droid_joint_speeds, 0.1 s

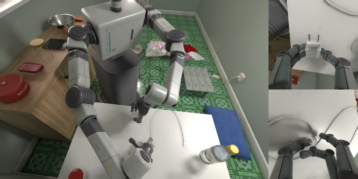R joints 75 31 -47 40 -99 98 86, 698 -273 12, -14 45 -88, -9 88 46, 0, tips 0 -11 135, 12 24 147, -12 -21 106. L joints 100 -10 -101 48 -64 76 21, 532 -221 52, -21 -27 -94, 84 -53 -4, 33, tips 0 25 145, 12 -25 146, -12 -25 146. Torso joints 204. Camera 747 -426 697, -45 39 -80, 63 78 3

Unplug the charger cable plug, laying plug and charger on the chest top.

[0.00, -0.01, 0.00, -0.02, 0.00, 0.00, -0.01, 0.93, 0.000, 0.027, 0.012, 0.000, 0.000, 0.000, 0.000, 0.000, 0.000, 0.00, -0.01, 0.00, -0.01, 0.00, 0.00, -0.01, 0.86, 0.000, 0.000, 0.000, 0.000, 0.000, 0.000, 0.000, 0.000, 0.000, 0.000]
